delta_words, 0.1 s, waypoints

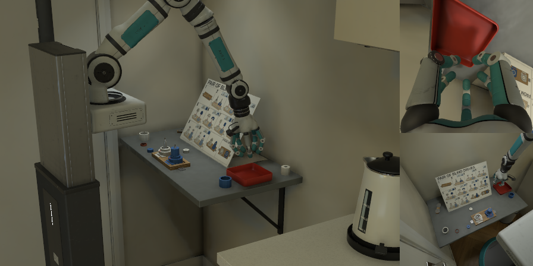R 180 700 1924, 20 98 5, 0 -5 100, 48, tips 0 -32 146, 31 -10 146, 19 26 147, -19 26 146, -31 -10 147. Base. Camera 792, 0 31 95, 100 1 0

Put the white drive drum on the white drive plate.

R right 63 down 8 near 4 tipnear 1 ccw 7 tipright 2 open 1t500500500i501500500m501500500r499501500l500500500 B500500500
